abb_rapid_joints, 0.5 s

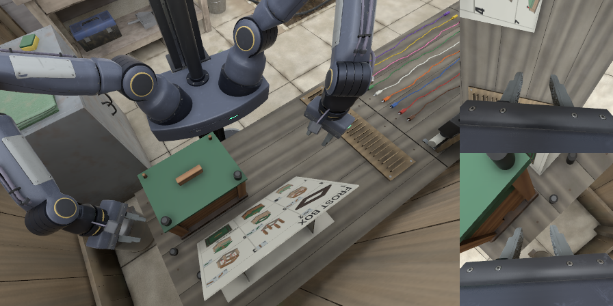R joints 63 35 45 103 -30 47 -66, 432 -349 147, 13 33 -93, 86 -50 -5, 44. L joints 27 24 33 112 -41 56 -41, 410 239 201, 0 -1 -100, -94 -35 0, 44. Torso joints 582. Base. Camera 646 -93 777, -46 11 -88, 39 92 -9
T_ROB_R: MoveAbsJ [63.3,35.0,44.9,102.8,-29.6,46.9,-66.5], vmax, fine, tool0;
T_ROB_R: g_MoveTo 43.8;
T_ROB_L: MoveAbsJ [27.5,24.5,32.6,112.3,-40.6,55.5,-40.6], vmax, fine, tool0;
T_ROB_L: g_MoveTo 43.7;
Set_torso [582.2];
Set_base [0.0,0.0,0.0];

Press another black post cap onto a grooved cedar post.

T_ROB_R: MoveAbsJ [54.0,52.7,43.3,88.9,-35.3,48.8,-77.2], vmax, fine, tool0;
T_ROB_L: MoveAbsJ [27.3,24.4,32.6,112.5,-40.8,55.5,-40.3], vmax, fine, tool0;
Set_base [-0.2,0.0,0.0];
